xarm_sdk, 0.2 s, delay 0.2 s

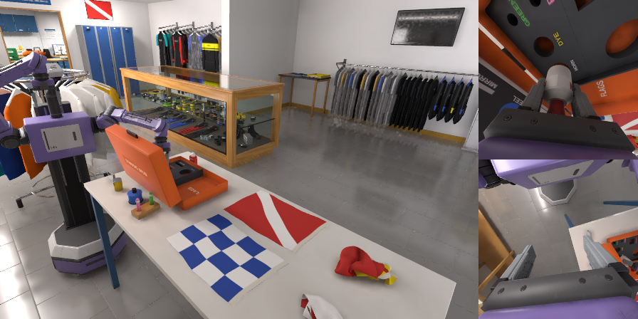R 292 -34 442, 0 0 -100, 0 100 0, 94. L 684 390 125, 28 -18 -94, 54 84 0, 51. Base. Camera 2011 -106 776, -72 56 -41, 61 79 2
right.set_servo_cartesian([291.6, -34.0, 441.8, 180.0, 0.0, 180.0])
right.set_gripper_position(850)
left.set_servo_cartesian([684.3, 389.6, 125.1, -179.9, 19.5, 147.3])
left.set_gripper_position(458)
base.move(0.0, 0.0, 0.0)

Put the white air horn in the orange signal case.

right.set_servo_cartesian([291.3, -34.1, 441.8, 180.0, 0.0, 180.0])
left.set_servo_cartesian([705.1, 380.5, 96.3, -180.1, 19.9, 147.2])
left.set_gripper_position(367)
